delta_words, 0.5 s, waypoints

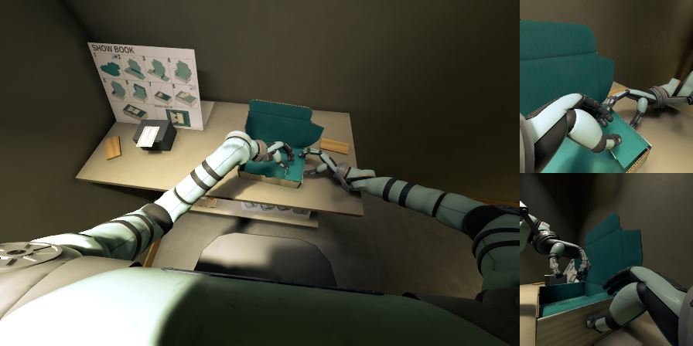R 155 547 332, -90 44 3, -22 -50 84, 50, tips 13 8 105, 18 70 105, 3 70 106. L 93 501 309, 61 73 -31, -45 -1 -89, 23, tips 13 -22 105, 18 -57 106, 4 -57 105. Base. Head 6 56. Camera 602, -1 88 47, 100 1 0

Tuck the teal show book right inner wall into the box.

R left 1 down 2 tipaway 0 close 16t500503499i501500500m499495499 L right 4 down 3 near 1 tipaway 0 open 1t500501500i500500500m500500500 B500500500
